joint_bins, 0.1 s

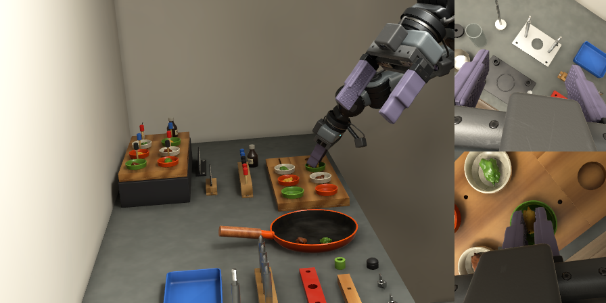R joints -28 12 12 97 2 -45 34, 322 -458 49, 41 -31 -86, -60 -80 0, 14. L joints -2 1 16 137 4 -90 -2, 462 383 420, 67 22 -71, 31 -95 0, 94. Torso joints 631. Base. Camera 792 1320 673, -12 -95 -30, -99 15 -7

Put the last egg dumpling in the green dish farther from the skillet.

128 128 128 127 128 129 128 60 128 128 128 128 128 128 128 255 128 128 128 128
